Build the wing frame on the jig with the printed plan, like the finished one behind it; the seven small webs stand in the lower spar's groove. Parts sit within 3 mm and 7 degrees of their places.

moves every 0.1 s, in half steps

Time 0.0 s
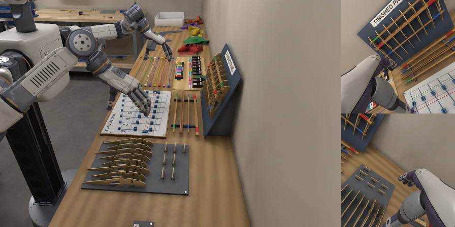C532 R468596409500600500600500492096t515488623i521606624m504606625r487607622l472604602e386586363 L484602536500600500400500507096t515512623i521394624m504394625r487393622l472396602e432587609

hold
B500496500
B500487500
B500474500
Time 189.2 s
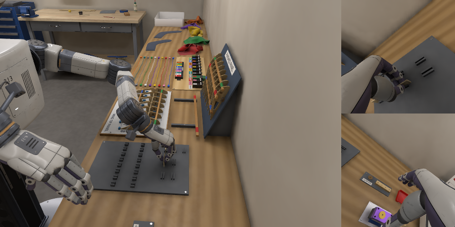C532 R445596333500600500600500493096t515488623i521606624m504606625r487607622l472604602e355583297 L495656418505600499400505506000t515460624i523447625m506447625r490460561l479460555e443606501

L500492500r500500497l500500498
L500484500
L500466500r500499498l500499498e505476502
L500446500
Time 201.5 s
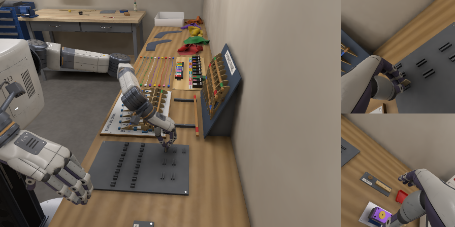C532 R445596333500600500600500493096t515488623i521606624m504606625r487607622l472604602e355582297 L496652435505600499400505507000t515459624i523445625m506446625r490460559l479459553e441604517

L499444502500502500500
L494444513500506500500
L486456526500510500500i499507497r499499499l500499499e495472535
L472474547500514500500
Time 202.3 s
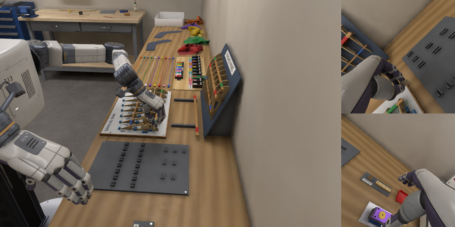C532 R445596333500600500600500493096t515488623i521606624m504606625r487607622l472604602e355583297 L483641457506600498404506528000t515459624i524446625m506446625r490458556l478458551e431598541

L447500588499524502500
L454502578502520501500
L463506562502514501500
L478512538
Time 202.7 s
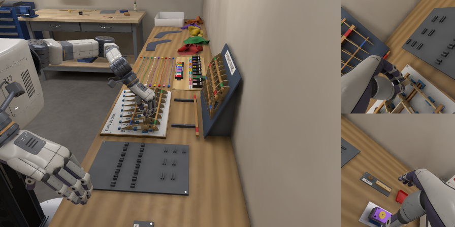C532 R445596333500600500600500493096t515488623i521606624m504606625r487607622l472604602e355582297 L474642472505600498408506540000t515459624i524446625m506446625r490458556l478458551e416596558

L490518517499502502500
L498514505
hold
L500500500
hold
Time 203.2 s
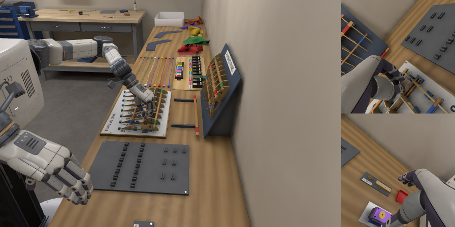C532 R445596333500600500600500493096t515488623i521606624m504606625r487607622l472604602e355582297 L473644473505600498408505540000t515459624i524446625m506446625r490458556l478458551e413596561

L500500500500502500500
L501502498500504500500
L501506498498508499500
L501510498
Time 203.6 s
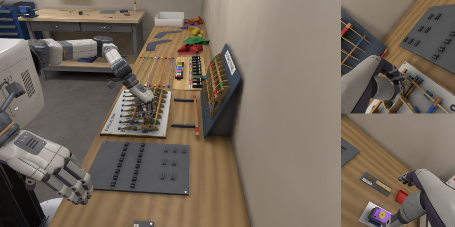C532 R445596333500600500600500493096t515488623i521606624m504606625r487607622l472604602e355582297 L473645473505600497410506544000t515459624i524446625m506446625r490458556l478458551e413596561

L502510501
L500510500
L500510500
L500510500
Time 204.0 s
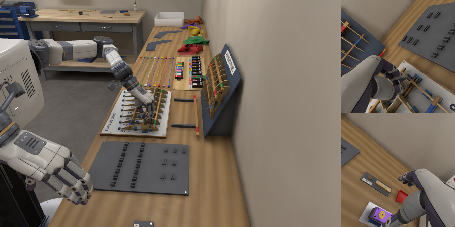C532 R445596333500600500600500493096t515488623i521606624m504606625r487607622l472604602e355582297 L473647473505600497410506544000t515459624i524446625m506446625r490458556l478458551e413597561

L500510500
L500512500500492500500
L500512500500484500500
L498510499500476500500
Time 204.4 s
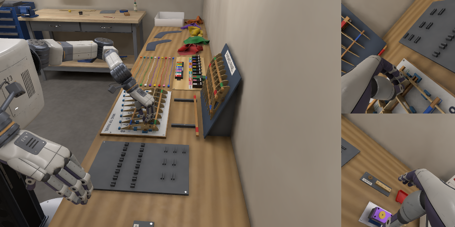C532 R445596333500600500600500493096t515488623i521606624m504606625r487607622l472604602e355582297 L473649473505600497407506536000t515459624i524446625m506446625r490458556l478458551e413599560

L501510498500468500500
L501510498500464500500e523506480
L500510500500466500500e521508479
L498510499502478501500
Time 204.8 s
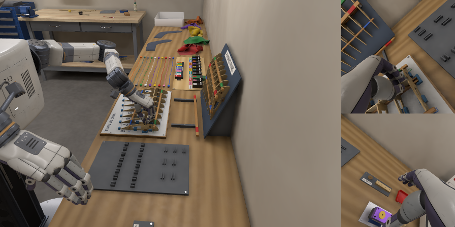C532 R445596333500600500600500493096t515488623i521606624m504606625r487607622l472604602e355582297 L473651473506600498401506513000t515459624i524446625m506446625r490458556l478458551e417601557

L498512499502490501500
L499512502
L499510502
L500508500
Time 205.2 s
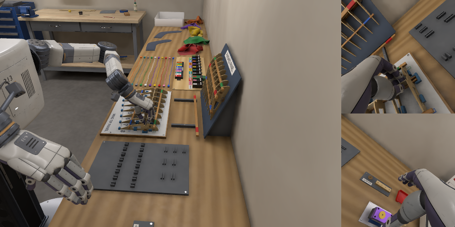C532 R445596333500600500600500493096t515488623i521606624m504606625r487607622l472604602e355582297 L473654473505600499401505511000t515459624i524446625m506446625r490458556l478458551e418603556

hold
hold
hold
Lt501487495i498508497r500499499
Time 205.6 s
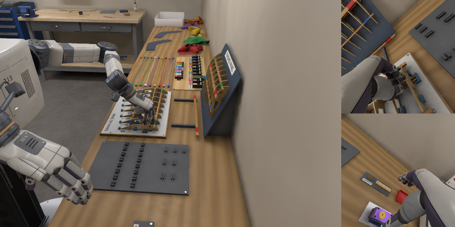C532 R445596333500600500600500493096t515488623i521606624m504606625r487607622l472604602e355582297 L473654473505600499401505511000t515459624i524446625m506446625r490458556l478458551e418603555

hold
hold
hold
hold
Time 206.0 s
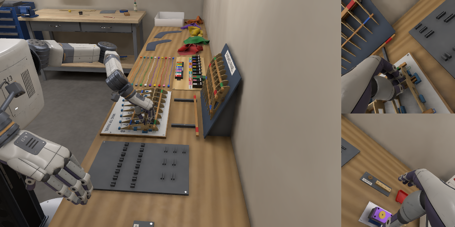C532 R445596333500600500600500493096t515488623i521606624m504606625r487607622l472604602e355582297 L473654473505600499401505511000t515459624i523446625m506446625r490457556l478458551e418603555

hold
hold
hold
hold
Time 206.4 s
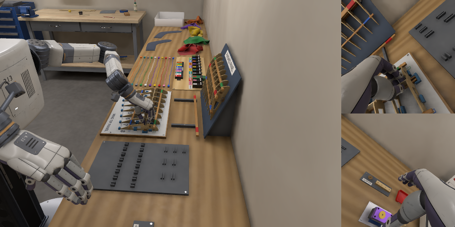C532 R445596333500600500600500493096t515488623i521606624m504606625r487607622l472604602e355582297 L473654473505600499401505511000t515459624i523446625m506446625r490457556l478458551e418603555

hold
hold
hold
hold
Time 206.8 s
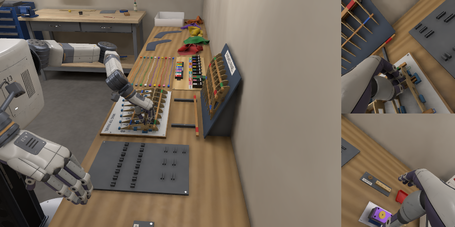C532 R445596333500600500600500493096t515488623i521606624m504606625r487607622l472604602e355582297 L473654473505600499401505511000t515459624i523446625m506446625r490457556l478458551e418603555

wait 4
L502502501
hold
hold
Lt501490497i499506498m500505498
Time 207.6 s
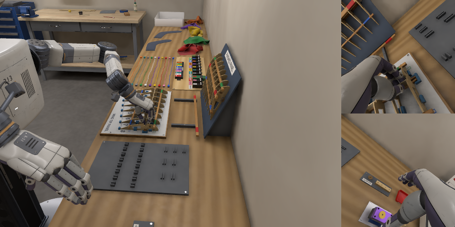C532 R445596333500600500600500493096t515488623i521606624m504606625r487607622l472604602e355582297 L473654473505600499401505511000t515459624i523446625m506446625r490457556l478458551e418603555

Lt500496499i500502499m500502499
Lt500501500i500499500m500499500
L500502500t500503500i500497500m500497500
Lt500504500i500496500m500496500
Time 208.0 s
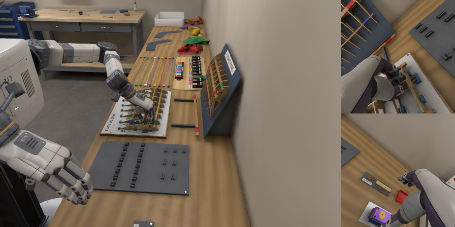C532 R445596333500600500600500493096t515488623i521606624m504606625r487607622l472604602e355582297 L473654473505600499401505511002t515462625i523444625m506445625r490457556l478458551e418603555

hold
Lt500503500m500498500r500501502l500501502
Lm500499500r500501504l501503503
L500498500m500499500r500503505l501502505
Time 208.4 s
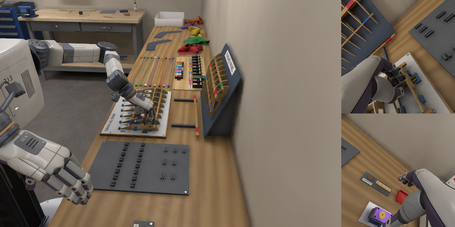C532 R445596333500600500600500493096t515488623i521606624m504606625r487607622l472604602e355582297 L473654473505600499401505511009t515465625i523441625m506442625r490458558l478460553e418603555

L500490500r500501506l500500504
L500478500l500500503
L502458501r500499503
L505442502r500500502l500500502
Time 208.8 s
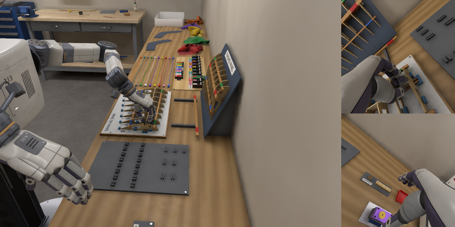C532 R445596333500600500600500493096t515488623i521606624m504606625r487607622l472604602e355582297 L473649473505600499401505511009t515465625i524441625m506441625r490459564l478461557e418601556

L522446510500498500500r500500502
L539460520499498497500
L562478533500498496500l501500501
L581492544500498496500e498488504
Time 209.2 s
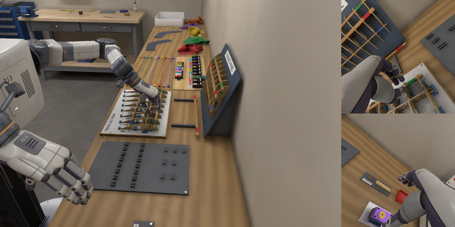C532 R445596333500600500600500493096t515488623i521606624m504606625r487607622l472604602e355582297 L481640477507600499401507510009t515465625i524441625m506441625r490459566l478460559e418597557

L592500549500498496500e502490501
L596500550499498493500e507494494
L597502548499496493500
L598500551499496493500
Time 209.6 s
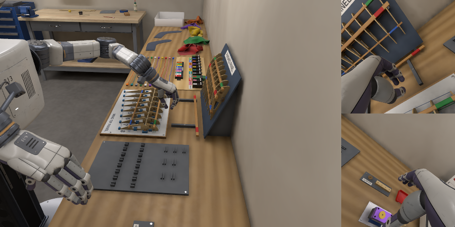C532 R445596333500600499600500493096t515488623i521606624m504606625r487607622l472604602e355583297 L501640488510599498401510508009t515465625i524441625m506441625r490459566l479460559e419596556

L598500551501498494500
L598502551502498492500
L589504545500496491500
L580508541
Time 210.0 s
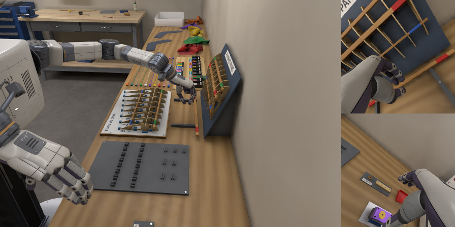C532 R445596333500600499600500493096t515488623i521606624m504606625r487607622l472604602e355583297 L522641499515599499401515506009t515465625i524441625m506441625r490459566l479460559e424597551

L558522531500498496500e520504476
L536538518
L516538507
L505530502
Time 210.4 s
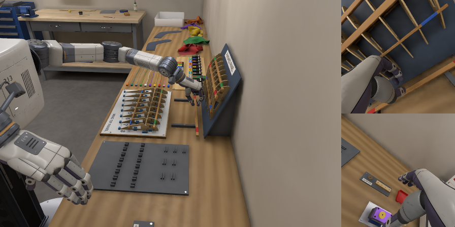C532 R445596333500600500600500493096t515488623i521606624m504606625r487607622l472604602e355582297 L531647503517599499401517505009t515465625i524441625m506441625r490459566l479460559e427599547

hold
L498504499
hold
hold
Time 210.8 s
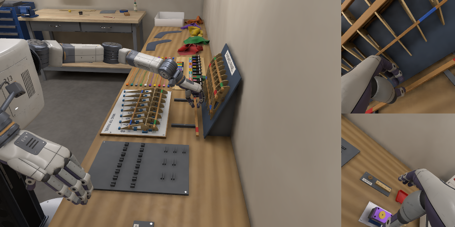C532 R445596333500600500600500493096t515488623i521606624m504606625r487607622l472604602e355582297 L531648503517599499402517505009t515465625i524441625m506441625r490459566l479460559e427600547

L502508501t500503500i500497500m500497500
L502518501
L503532499t500502500
L501538498501500498500
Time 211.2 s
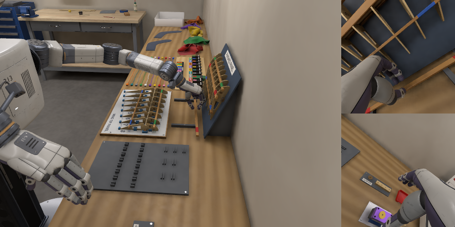C532 R445596333500600500600500493096t515488623i521606624m504606625r487607622l472604602e355582297 L531652503517599499402517505015t515468625i524439625m506438625r490459566l479460559e427601546

L500534500
L499522502
L500512500
hold
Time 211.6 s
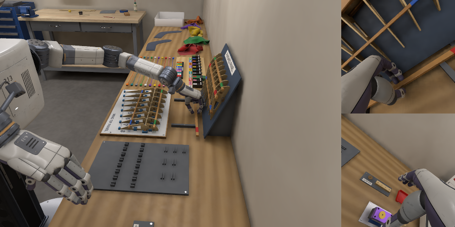C532 R445596333500600500600500493096t515488623i521606624m504606625r487607622l472604602e355582297 L531657503518598499402518505015t515468624i524438625m506438625r490459566l479460559e427604545

L500500500
hold
Lt500494500i500504500m500504500
hold
Lt500494500i500504500m500504500
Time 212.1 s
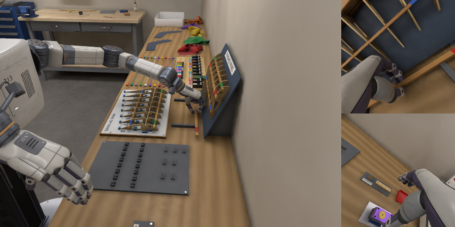C532 R445596333500600500600500493096t515488623i521606624m504606625r487607622l472604602e355582297 L531657503518598499402518505010t515465625i524441625m506440625r490459566l479460559e427604545

Lt501496499i500501500m500501500
Lt501491497i499503499m500503498r500500499l500500499
Lt502486495i499506498m500506497r500500497l500500497
Lt502485494i499507497
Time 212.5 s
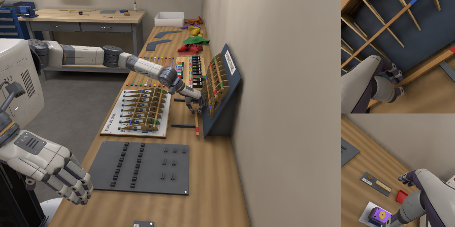C532 R445596333500600500600500493096t515488623i521606624m504606625r487607622l472604602e355582297 L531657503518598499402518505008t515463624i524441626m506441625r490459564l479460557e427604545

Lt501485495i499508497m500507497r500500497l501500497
Lr500500497
L500498500m499508497l501499498
L500496500r500500497l500500498
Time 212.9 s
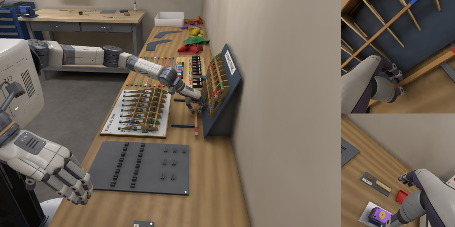C532 R445596333500600500600500493096t515488623i521606624m504606625r487607622l472604602e355582297 L531657503518598499402518505007t515463624i524441625m506441625r490460561l479460555e427604545

L500488500
L500480500m500507497r500499497l500500498
L500462500
L497446501
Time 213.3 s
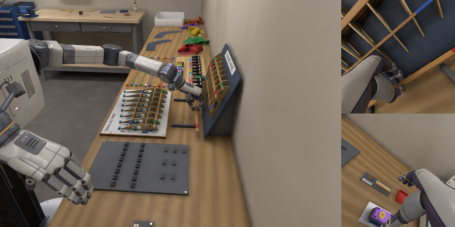C532 R445596333500600500600500493096t515488623i521606624m504606625r487607622l472604602e355582297 L531651503518598499402518505007t515464625i524441625m506441625r490459558l479460552e427602546

L481450502t502485495r500499498l500499499e494472519
L465462504
L439480508
L418494511499502502500
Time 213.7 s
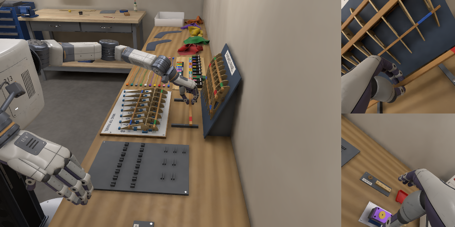C532 R445596333500600500600500493096t515488623i521606624m504606625r487607622l472604602e355582297 L524644504518598499402518505007t515464625i524441625m506441625r490458556l478459551e422598553

L403502515
L397500514
L392500515
L392500515
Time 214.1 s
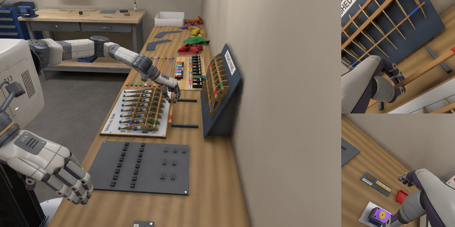C532 R445596333500600500600500493096t515488623i521606624m504606625r487607622l472604602e355582297 L499644508518598499402518505007t515464625i524441625m506441625r490458556l478459551e407597565

L395500514e426478546
L398500513499502502500
L414504511
L430508510
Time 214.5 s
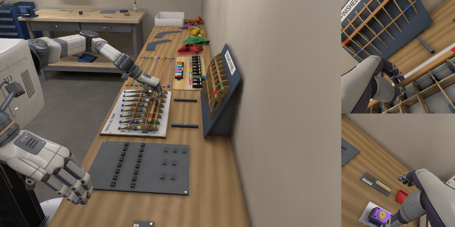C532 R445596333500600500600500493096t515488623i521606624m504606625r487607622l472604602e355582297 L479645510518598499402518506007t515464625i524441625m506441625r490458556l478459551e392593573

L458514505
L481516502
L496512500
hold
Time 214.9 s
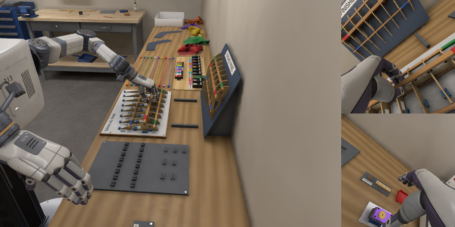C532 R445596333500600500600500493096t515488623i521606624m504606625r487607622l472604602e355582297 L475647511517599498402517506007t515464625i524441625m506441625r490458556l478459551e388592575

L500502500
hold
L500500500r499499499l501501501
hold
hold
Ll501501501
hold
Ll501501501
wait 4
L500502500502500501500
L500504500505500504500
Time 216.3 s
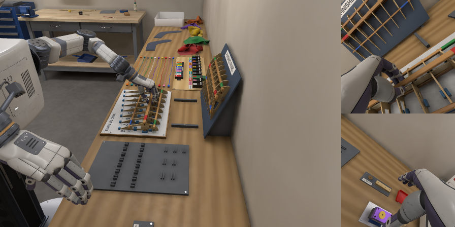C532 R445596333500600500600500493096t515488623i521606624m504606625r487607622l472604602e355582297 L475647511517599499402517506007t515464625i524441625m506441625r490457556l479461553e388592575

L502506501504500506500
L502508501
L502510501
L499510502
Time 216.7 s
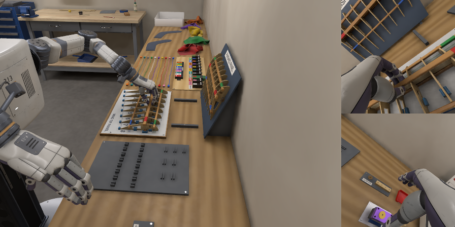C532 R445596333500600500600500493096t515488623i521606624m504606625r487607622l472604602e355582297 L475649511514599501401514507007t515464625i524441625m506441625r490457556l479461553e389593574

L499510502
L500510500
hold
hold
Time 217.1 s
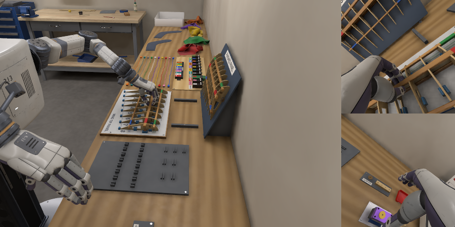C532 R445596333500600500600500493096t515488623i521606624m504606625r487607622l472604602e355582297 L476651511514599501401514507007t515464625i524441625m506441625r490457556l479461553e390593574

hold
Lt501492498i499504499m500504499l500501501
Lt501500500i500501500m500501500l500500501
L500502500t500502500i500498500m500498500l500499500
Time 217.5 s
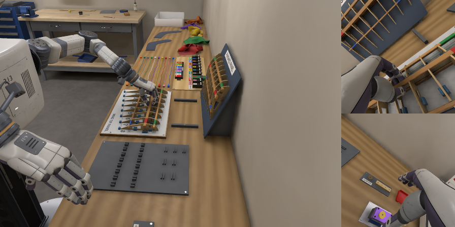C532 R445596333500600500600500493096t515488623i521606624m504606625r487607622l472604602e355582297 L475651511514599501401514507008t515464625i524441625m507441625r490457556l479461553e390593574

Lt500504500i500496500m500496500l500499500
Lt500504500i500495500m500495500l501500500
Lt500504500i500497500m500497500r500500501
Lm500499500r500501502l501500502
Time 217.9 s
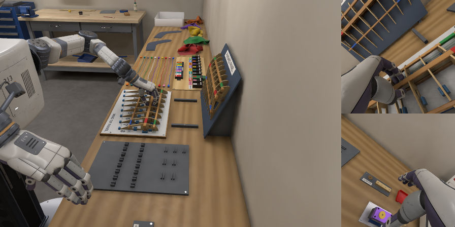C532 R445596333500600500600500493096t515488623i521606624m504606625r487607622l472604602e355582297 L475651511514599501401514507018t515469625i524436625m507436625r490457556l478461553e390593574

Lr500502506
L500496500r500501504l500500504
L500490500r501503504
L499478502r500502504l500500503
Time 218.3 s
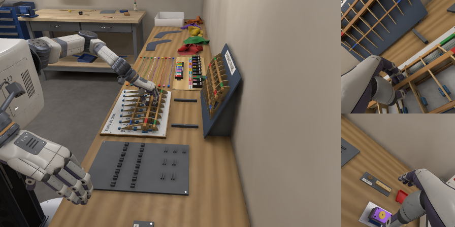C532 R445596333500600500600500493096t515488623i521606624m504606625r487607622l472604602e355582297 L475650511514599501401514507019t515470625i524436625m507436625r490459561l478461557e389593574

L500466500
L500458500r500500502l501500502
L500456500r500499501
L500464500r500499501
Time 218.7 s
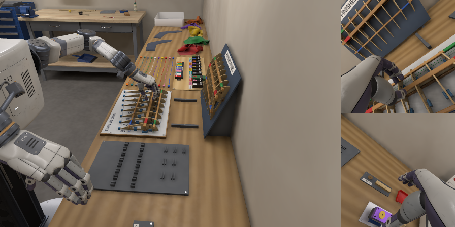C532 R445596333500600500600500493096t515488623i521606624m504606625r487607622l472604602e355582297 L475642511514599501401514507019t515470625i524436625m507436625r490461565l479461559e389591575

L500474500r500499501
L500486500
hold
hold
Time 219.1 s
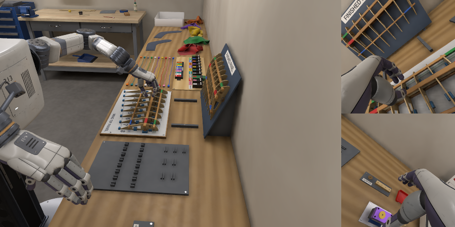C532 R445596333500600500600500493096t515488623i521606624m504606625r487607622l472604602e355582297 L475638511514599501401514507019t515470625i524436625m507436625r490460566l479461559e388591575

hold
L497492503t500511500i500489500m500489500
L491484509t500523500i500477500m500481500
L482470520500498504500t500533500i500469501m500468500
L472456527500500509500t500528499i499471500m500472501
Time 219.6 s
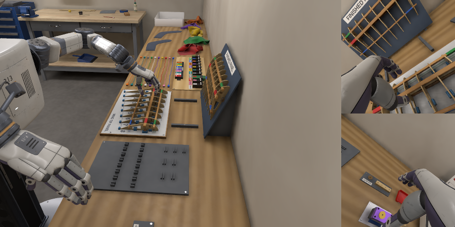C532 R445596333500600500600500493096t515488623i521606624m504606625r487607622l472604602e355582297 L473635513513599501401513506062t515492626i524414626m507416626r490460566l479461559e386589576

L464442536500500513500t500519498m500478499
L459434541500500515500t500510498i500492499
L463440538500502515500i500496499
L470450532499502513500
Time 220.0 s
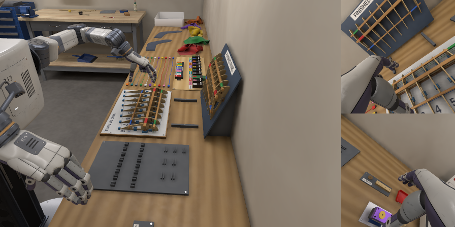C532 R445596333500600500600500493096t515488623i521606624m504606625r487607622l472604602e355582297 L466624520504600501400504506096t515511623i524395625m507395625r490460566l479461559e378585578

L478466523498500508500
L487478514
L495490506
hold
